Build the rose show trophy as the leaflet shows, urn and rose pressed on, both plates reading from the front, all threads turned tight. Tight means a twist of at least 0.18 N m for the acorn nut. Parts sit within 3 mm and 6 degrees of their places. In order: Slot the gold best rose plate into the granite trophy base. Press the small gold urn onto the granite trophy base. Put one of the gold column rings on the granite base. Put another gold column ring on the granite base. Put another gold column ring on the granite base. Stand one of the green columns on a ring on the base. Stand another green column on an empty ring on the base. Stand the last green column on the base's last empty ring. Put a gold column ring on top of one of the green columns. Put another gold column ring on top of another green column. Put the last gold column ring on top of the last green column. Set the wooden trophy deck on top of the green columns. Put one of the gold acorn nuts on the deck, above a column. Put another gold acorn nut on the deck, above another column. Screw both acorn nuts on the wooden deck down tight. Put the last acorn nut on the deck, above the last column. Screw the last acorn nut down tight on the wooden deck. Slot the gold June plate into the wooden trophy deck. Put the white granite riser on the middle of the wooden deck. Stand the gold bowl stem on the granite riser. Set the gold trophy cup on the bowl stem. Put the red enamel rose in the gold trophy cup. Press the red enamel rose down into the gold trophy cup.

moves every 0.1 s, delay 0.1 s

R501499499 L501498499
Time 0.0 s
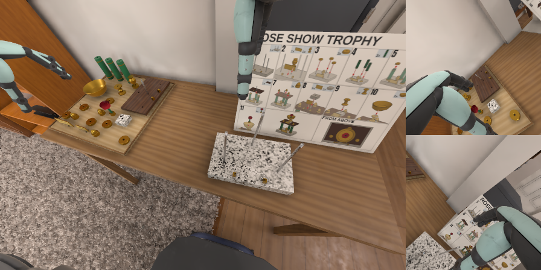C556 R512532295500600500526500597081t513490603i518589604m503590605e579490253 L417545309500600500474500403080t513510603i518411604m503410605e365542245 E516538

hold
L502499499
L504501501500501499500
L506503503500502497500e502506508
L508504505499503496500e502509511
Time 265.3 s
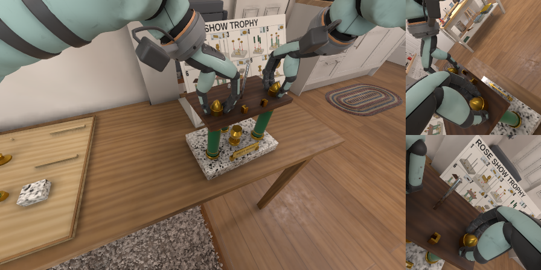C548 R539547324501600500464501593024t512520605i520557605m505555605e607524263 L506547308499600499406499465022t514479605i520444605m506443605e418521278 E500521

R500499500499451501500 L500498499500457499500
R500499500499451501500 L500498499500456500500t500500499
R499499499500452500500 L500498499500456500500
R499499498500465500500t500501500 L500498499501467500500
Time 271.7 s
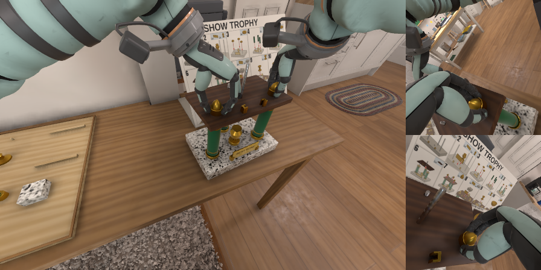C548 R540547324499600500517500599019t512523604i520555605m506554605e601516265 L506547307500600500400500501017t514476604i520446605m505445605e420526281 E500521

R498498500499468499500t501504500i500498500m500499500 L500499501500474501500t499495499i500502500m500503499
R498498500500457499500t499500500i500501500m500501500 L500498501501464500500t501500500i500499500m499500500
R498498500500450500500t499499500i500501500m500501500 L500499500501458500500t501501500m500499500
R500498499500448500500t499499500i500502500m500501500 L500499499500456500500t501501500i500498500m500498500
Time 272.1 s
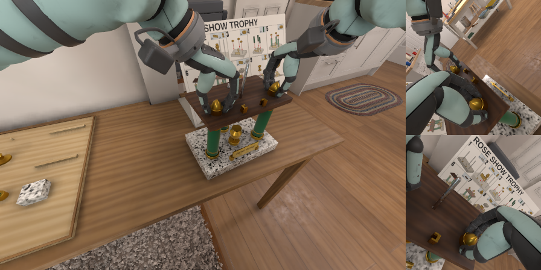C548 R539547324501600499466501594021t513522604i520556605m505556605e606522264 L506547308499600500409499459020t513478605i520445605m505445605e417521278 E500521

R500499499500447500500i500501500 L500498499500455500500m500498500
R500499499500447501500 L500497499500455500500i500499500
R500499500499451501500t500501499 L499497499501458500500m500499500
R499499500499469500500t500501499 L499498499501475500500
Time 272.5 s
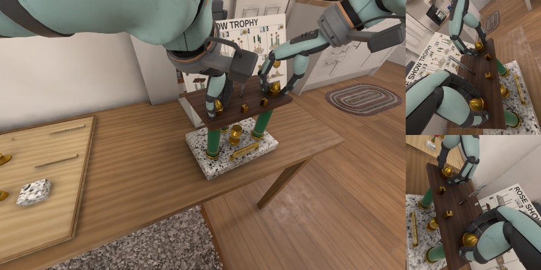C548 R540547324500600500409500541023t512521605i520557605m505556605e607531266 L506547308500600499456499410023t514479605i520444605m505442605e421506272 E500521

R498499499500489500500 L499498498501492500500t500499499
R498498498 L499498498
L499498498500500500500
R500498499500502500500t501499500i500498500m500498500 L500498499500502500500t499501500i500502500m501502500
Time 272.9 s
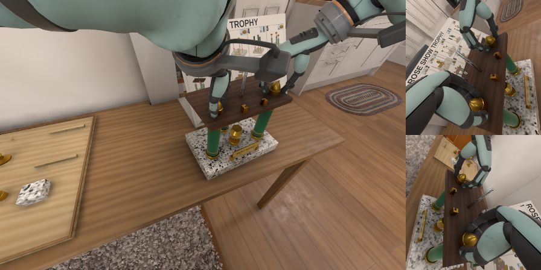C548 R539547324500600500403500523024t512521604i520557605m505556605e603533269 L506547308500600500469500405023t514479604i520443605m505442605e425501270 E500521

R500499499500512500500t501503500i500499500 L500499499500510500500t499497500i500501500m500501500
R499499498500524499500t502515496i499493498m500493497 L499499498500520500500t501484496i499508498m500507497
R499498498500537499500t503528490i498487496m499487494 L499499498500531500500t503471489i498514495m499513494
R499497499500548500500t504533485i498484494m499484492 L499498499500541500500t503467485i498516494m499515493
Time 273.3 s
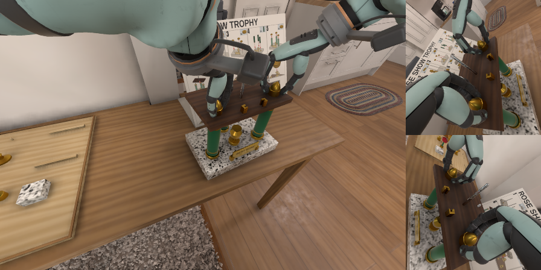C548 R539547324501600500412501548019t512523603i520555605m506554604e606532267 L506547307499600500449500414018t514476604i520446605m505445604e422505271 E500521

R499497499500552501500t505530486m499486493 L499498500499545500500t502470486i498514495
R499497498501553500500t506530487i497485495m499486494 L499498500499545499500t502471487m500514495
R499497499501554500500t506526489i497487496m500487495 L499498501500545499500t501474489i498512496m501512496
R499497499501550500500t506523491i497488496m500489496 L499498500500543499500t500478491i498510497m501510497
